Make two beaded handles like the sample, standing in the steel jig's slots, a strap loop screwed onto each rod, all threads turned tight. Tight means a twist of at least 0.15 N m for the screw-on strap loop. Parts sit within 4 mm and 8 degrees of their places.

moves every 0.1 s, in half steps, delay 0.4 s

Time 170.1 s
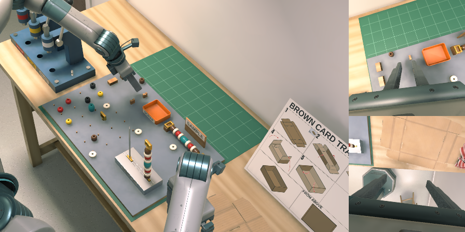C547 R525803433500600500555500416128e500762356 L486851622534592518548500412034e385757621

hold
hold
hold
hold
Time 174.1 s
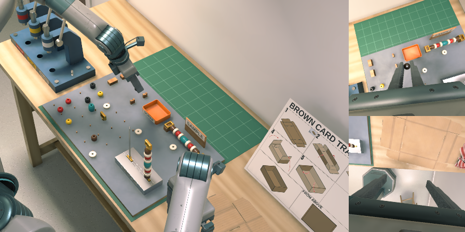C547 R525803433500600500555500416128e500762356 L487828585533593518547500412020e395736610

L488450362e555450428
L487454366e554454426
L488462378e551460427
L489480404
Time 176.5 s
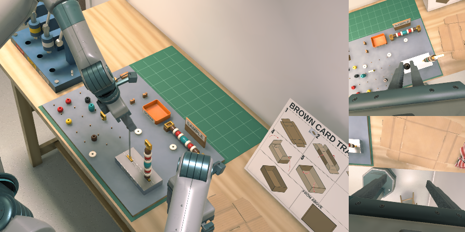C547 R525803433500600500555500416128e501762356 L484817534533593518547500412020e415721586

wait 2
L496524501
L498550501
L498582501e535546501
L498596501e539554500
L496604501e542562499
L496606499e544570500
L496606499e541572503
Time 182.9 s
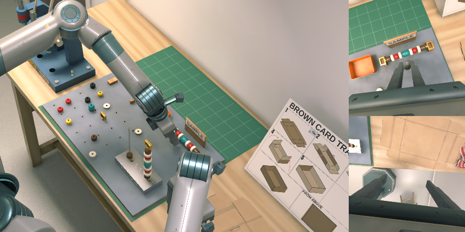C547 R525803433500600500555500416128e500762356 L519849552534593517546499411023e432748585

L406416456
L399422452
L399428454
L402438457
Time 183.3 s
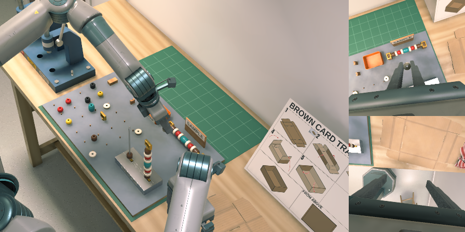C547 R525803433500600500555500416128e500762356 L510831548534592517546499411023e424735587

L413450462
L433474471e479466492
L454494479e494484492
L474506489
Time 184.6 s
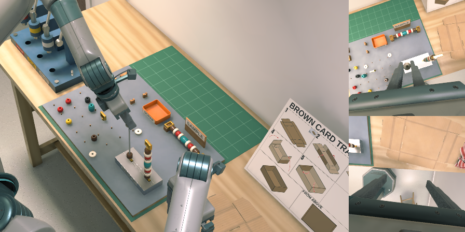C547 R525803433500600500555500416128e501762357 L484814535533593517546500411023e413719586

L496510499
hold
L496502501
hold
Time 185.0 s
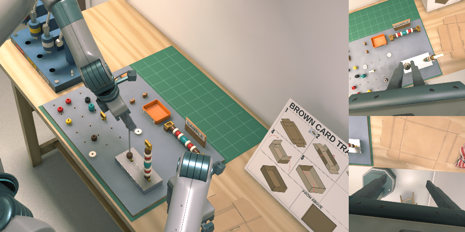C547 R525803433500600500555500416128e501762356 L484816534533593517546500411023e414720586

hold
hold
L498528501
L498558501
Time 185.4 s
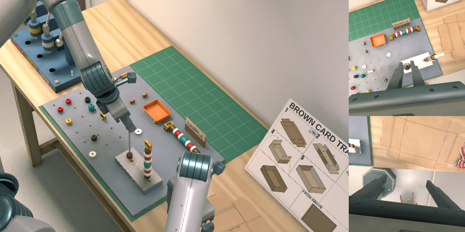C547 R525803433500600500555500416128e501762356 L484817534533593517546500411023e415720586

L498592501e542552497
L499608502e547562496
L498614499
L498612499
L496598499
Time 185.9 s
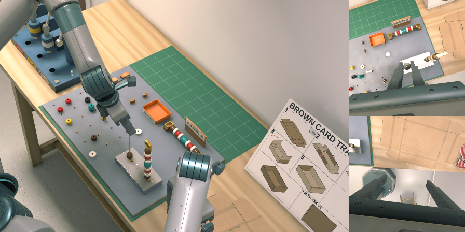C547 R525803433500600500555500416128e501762356 L484827534533593517546500411023e418725586

L496578499e532558498
L496548501
hold
L498506501
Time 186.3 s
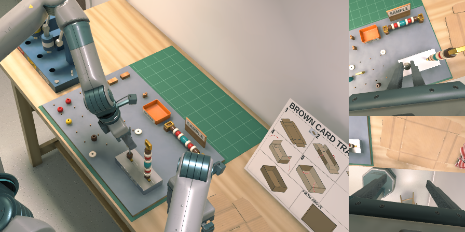C547 R525803433500600500555500416128e501762357 L484845534533593517546500411023e425736586

hold
hold
hold
hold
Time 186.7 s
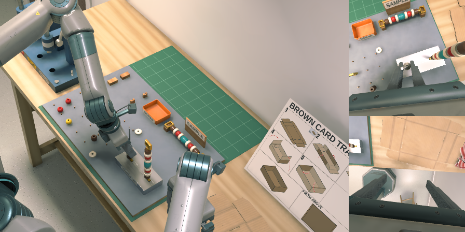C547 R525803433500600500555500416128e501762356 L484850534533593517546499411023e428741586

L496498499500500500514
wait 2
L498498501
L485494496
L462486486
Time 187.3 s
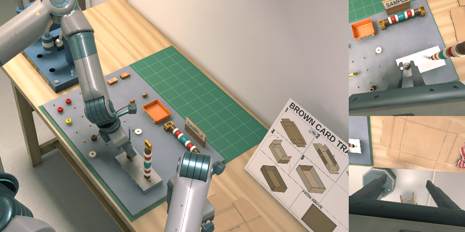C547 R525803433500600500555500416128e501762357 L484850534533593517546500411037e428741586

L434480490500504500500
L411480509500510500500e460476531
L398488538499522502500e431480562
L393498566499536504500e401486589
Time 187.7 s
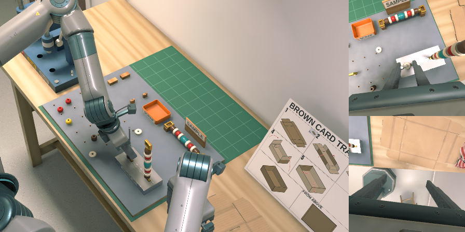C547 R526803433500600500555500416128e501762357 L482849534533593517546500411037e427740586

L394506585498548506500e370498612
L397510596498554508500e342530629
L400512599498558508500e315564636
L400512601500560508500e297588629
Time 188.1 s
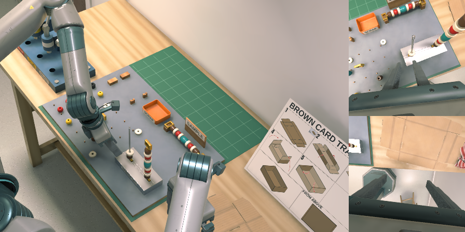C547 R525803433500600500555500416128e501762357 L467847537534593513537500407037e418737594

L399514603500560508500e286598607
L399514603502560509500e287586580
L401514605502560507500e297560550
L401512603502562507500e308552528
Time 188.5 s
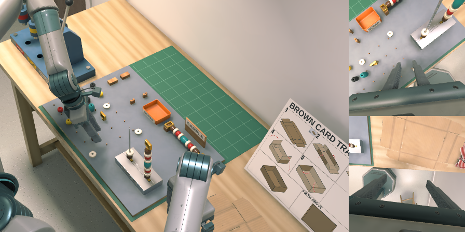C547 R525803433500600500555500416128e500762356 L451849553533594501506500400037e389744616

L401512603503558505500e316564512
L402512602503552505500e328572500
L409512595503540505500
L424510581503526503500
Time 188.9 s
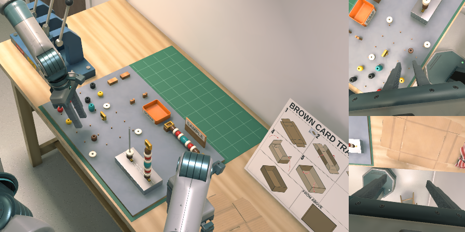C547 R525803433500600500555500416128e500762356 L435851571528596492472500404037e354756626

L447506558501514502500
L471504531
L486500513
hold
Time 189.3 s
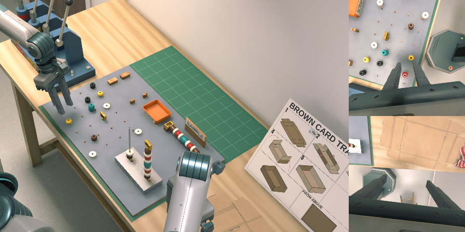C547 R525803433500600500555500416128e500762356 L419853588523596486448500414037e328767626

L498498499502500501500
hold
hold
L500530500
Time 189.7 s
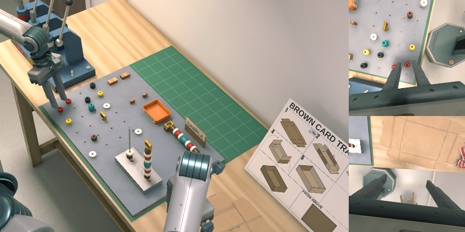C547 R525803433500600500555500416128e501762356 L416854591522596486447500415037e322769624

L502556501
L502564501
L502546501e515524504
L500524500
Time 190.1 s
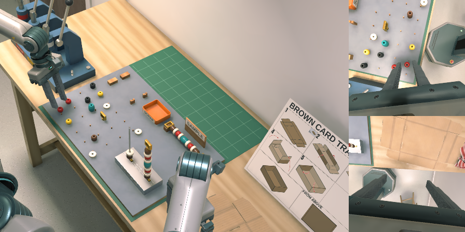C547 R525803433500600500555500416128e501762356 L417854591522596486447500415037e323769625

hold
hold
hold
hold
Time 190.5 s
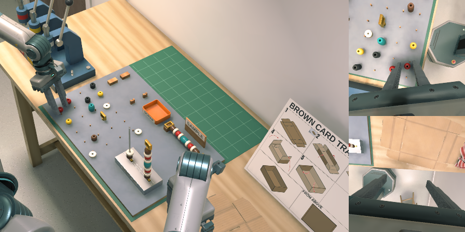C547 R525803433500600500555500416128e501762356 L417863591522597486447500415037e325772625

L498498499500500500463
hold
hold
hold
L499484498
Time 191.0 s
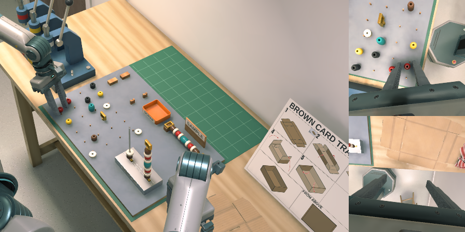C547 R525803433500600500555500416128e501762357 L417864591522597486447500415026e325773625

L501456498
L511426489
L526406474
L545402456
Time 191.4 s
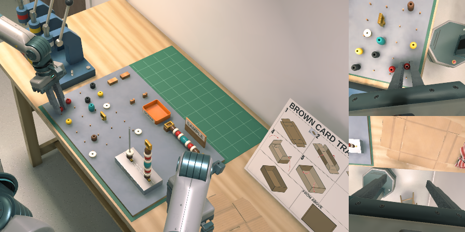C547 R525803433500600500555500416128e501762357 L417863591522597486447500415020e325772625

L564408441e590442510
L577418430
L585426424
L588434421
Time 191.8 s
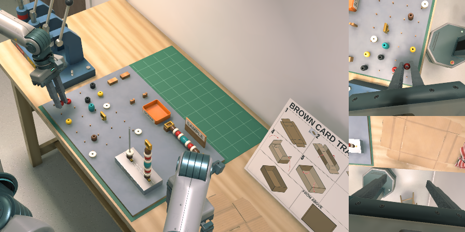C547 R525803433500600500555500416128e501762357 L420850588522597486447500415020e327768626

L591440417
L591444417e639440478
L594446416
L594448416
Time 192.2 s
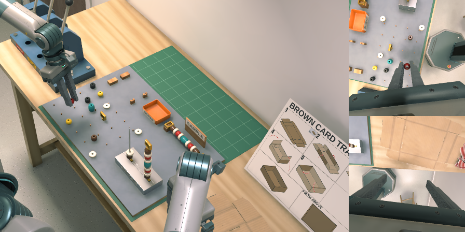C547 R525803433500600500555500416128e501762357 L436836575522597487447500415020e346758627

L594448416
L592448415
L592448415e619454445
L591448417e614454438
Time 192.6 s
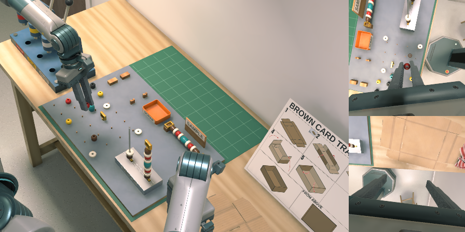C547 R525803433500600500555500416128e501762357 L450829563522597487447500415020e369748623

L593448418
L590450421
L585456424
L569470438
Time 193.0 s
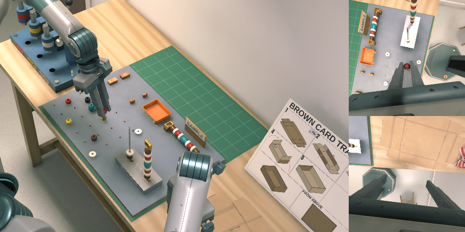C547 R525803433500600500555500416128e500762356 L466820549521597486447500415020e389741615

L548492453
L528506473
hold
hold
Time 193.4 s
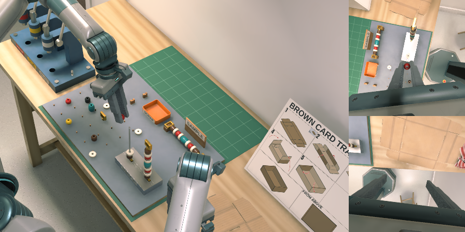C547 R526803433500600500555500416128e500762356 L480813536521597486447500415020e405736604

hold
hold
hold
L496500501
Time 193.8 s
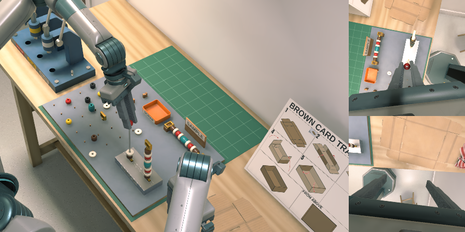C547 R525803433500600500555500416128e500762356 L484814533522597486447500415020e409736601

L496504501
L496508501
L496510501
L496512501
L498512501
hold
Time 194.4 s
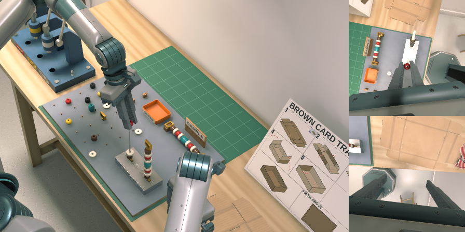C547 R525803433500600500555500416128e500762356 L484815533522597486447500415020e409737602

hold
hold
hold
L496524501e507508498
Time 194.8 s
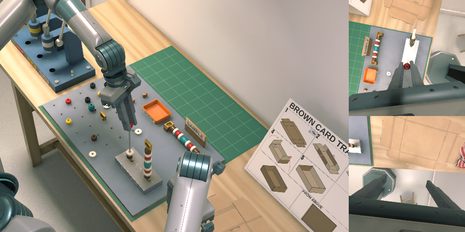C547 R525803433500600500555500416128e500762356 L484817533522597486447500415020e409738602

L496552501
L496584501
L496600501
L496606501
L496604501
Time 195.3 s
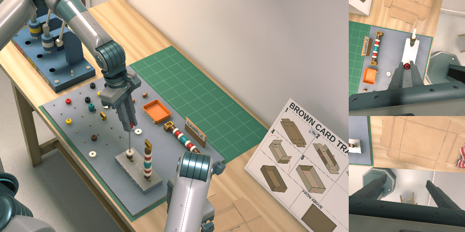C547 R525803433500600500555500416128e500762356 L484819533522597486447500415020e410739602

L496590499e523552498
L496572499
L496544499
hold
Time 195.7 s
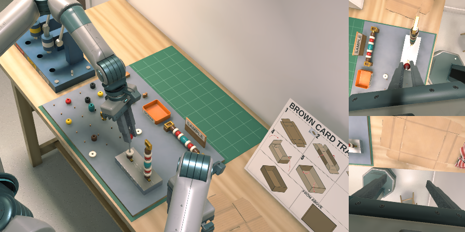C547 R526803433500600500555500416128e500762356 L484837533522597486447500415020e414749603

hold
hold
hold
L498498501500500500514
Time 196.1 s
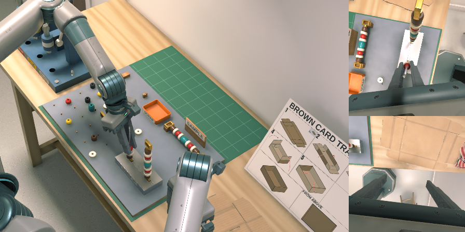C547 R525803433500600500555500416128e500762356 L484847533522597486447500415020e416754603

hold
hold
hold
L488494507
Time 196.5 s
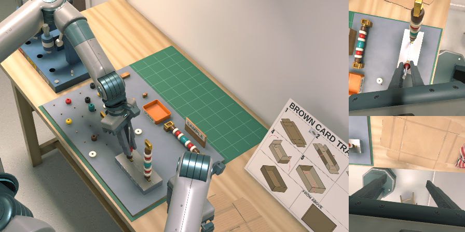C547 R525803433500600500555500416128e500762356 L484847533522597486447500415032e416754603

L469486521
L460484541500496500500
L466490565500488500500
L487502586500478500504
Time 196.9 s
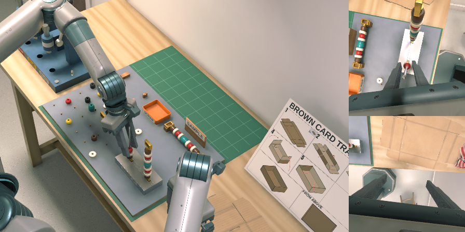C547 R526803433500600500555500416128e500762356 L483847534522597486447500415034e415754603

L515518606500468500500e461512529
L535530615500460500503
L549536617500458500500
L548536604502462501500
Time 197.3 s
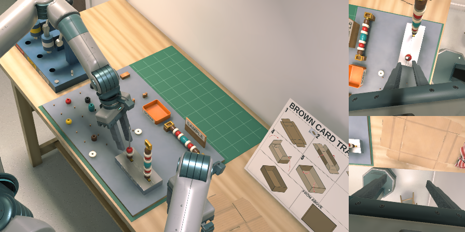C547 R525803433500600500555500416128e500762356 L479846544523597488454500411038e407753609

L542530588502472501500
L531520562502484499500
L515510535
hold
